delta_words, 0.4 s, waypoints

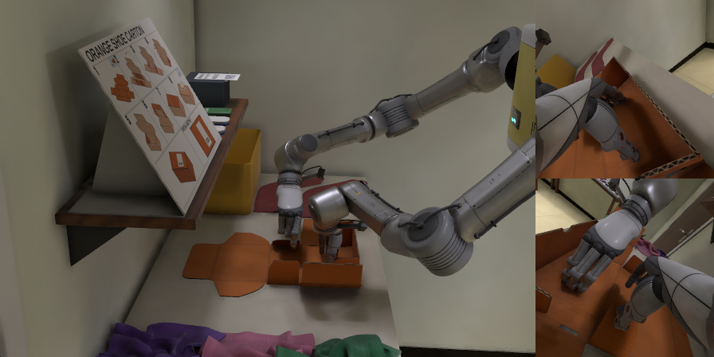R 76 752 1535, -1 99 -10, -6 -10 -99, 24, tips 15 26 125, 17 86 128, 7 47 80, -11 44 71. L 172 785 1478, -1 100 3, -14 2 -99, 98, tips 9 6 134, 25 -109 135, 7 -109 136, -11 -110 131. Base. Camera 803, 0 35 94, 100 -1 0

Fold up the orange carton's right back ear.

R left 1 down 25 near 10 tipaway 0 open 11t498488501m500500499r500499500 L right 1 down 16 near 1 tipnear 2 tipright 1 open 5t500499500i500500499m497487499r500500500 B500500500
